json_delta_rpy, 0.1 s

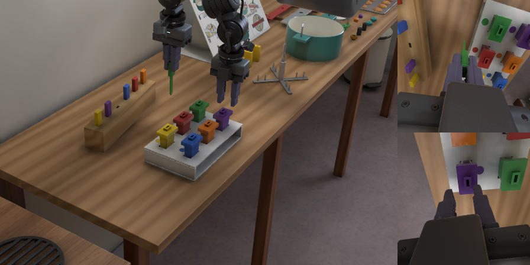R 246 -22 138, 0 1 -100, 100 5 0, 30. L 406 16 214, 1 0 -100, -100 -2 -1, 11. Base. Camera -379 1350 969, 39 -75 -53, -88 -48 4

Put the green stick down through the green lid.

{"right": {"position": {"x": -2.1, "y": -22.4, "z": 1.5}, "rotation": {"roll": -0.1, "pitch": 0.1, "yaw": 0.9}}, "left": {"position": {"x": -18.8, "y": -8.3, "z": -1.2}, "rotation": {"roll": 0.0, "pitch": 0.2, "yaw": -1.1}, "grip": 0.00}}
